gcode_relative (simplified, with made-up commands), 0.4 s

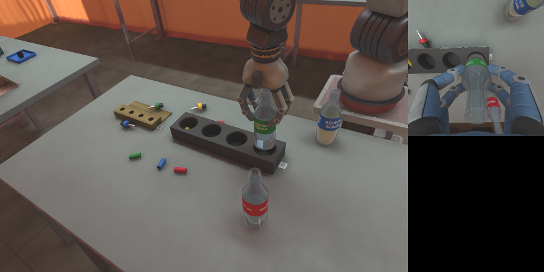R 622 -188 161, 0 0 -100, 1 100 0, 37, tips 19 -26 145, 18 28 146, -18 25 145, -18 -24 145. Base. Camera 1123 28 582, -58 -48 -66, -54 83 -13

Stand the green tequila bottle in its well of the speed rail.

G91 G1 X0.1 Y-0.1 Z-13.9 A0.0 B0.0 C0.0 S22.3
M100 (index) 1.0 0.0 -0.1
M100 (middle) 1.0 -0.1 0.8
M100 (ring) 1.0 -0.5 0.8
